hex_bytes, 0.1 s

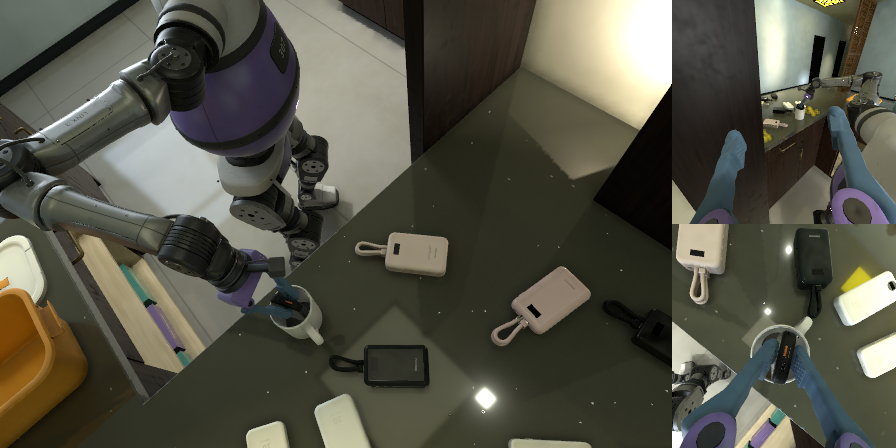R -219 702 214, 41 90 -15, -35 0 -94, 15. L -68 411 948, -1 7 -100, -96 -29 -1, 100. Camera 824, -16 88 45, 98 18 0

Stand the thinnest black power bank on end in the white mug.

7DD80184E800800800FFD800800800800800800000
